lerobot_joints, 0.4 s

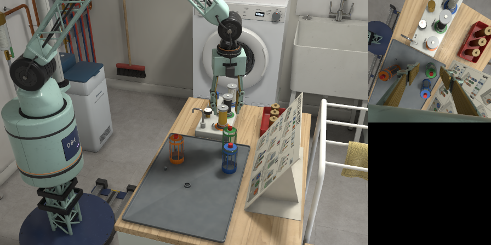R joints -10 35 101 1 44 -99, 791 135 196, 0 1 -100, 95 32 0, 74. Torso joints 148. Base. Camera 1035 -1215 1035, -25 79 -55, 96 29 -2
{"j1.pos": -9.9, "j2.pos": 35.3, "j3.pos": 100.5, "j4.pos": 0.8, "j5.pos": 44.0, "j6.pos": -99.3, "grip.pos": 42, "t1.pos": 147.8, "forward.pos": 0.0, "left.pos": 0.0, "turn_left.pos": 0.0}

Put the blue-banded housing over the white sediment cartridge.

{"j1.pos": -3.1, "j2.pos": 37.0, "j3.pos": 98.1, "j4.pos": 0.3, "j5.pos": 44.5, "j6.pos": -122.4, "grip.pos": 42, "t1.pos": 147.8, "forward.pos": 0.1, "left.pos": 0.1, "turn_left.pos": 0.0}
